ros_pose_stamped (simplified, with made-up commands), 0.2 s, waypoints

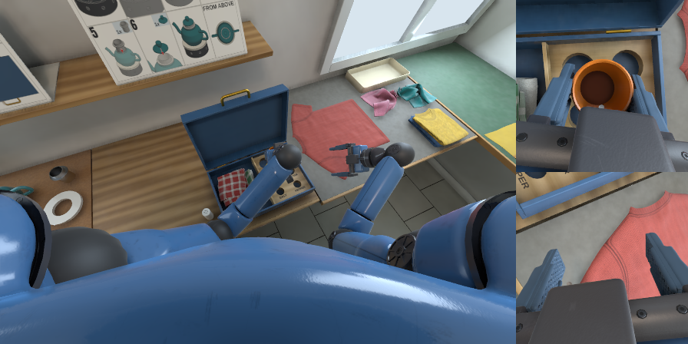R 475 -311 129, 34 53 -78, 89 8 45, 93. L 510 -68 127, 56 10 -82, 18 -98 0, 59. Base. Head 0 63. Camera 93 0 783, 45 0 -89, 0 -100 0
right_pose: {position: {x: 0.4746, y: -0.3109, z: 0.1285}, orientation: {x: -0.592, y: -0.734, z: -0.332, w: 0.033}}
right_gripper: {position: 0.0926}
left_pose: {position: {x: 0.5103, y: -0.0684, z: 0.1270}, orientation: {x: -0.950, y: -0.086, z: -0.298, w: 0.026}}
left_gripper: {position: 0.0591}
base: {forward: 0.0000, left: 0.0000, turn_left: 0.000}
head: {pan: 0.002, tilt: 1.099}

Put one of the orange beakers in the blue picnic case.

right_pose: {position: {x: 0.4745, y: -0.3115, z: 0.1279}, orientation: {x: -0.592, y: -0.734, z: -0.332, w: 0.033}}
left_pose: {position: {x: 0.5489, y: -0.1026, z: 0.1120}, orientation: {x: -0.950, y: -0.086, z: -0.298, w: 0.025}}
left_gripper: {position: 0.0563}
base: {forward: 0.0000, left: 0.0002, turn_left: 0.000}
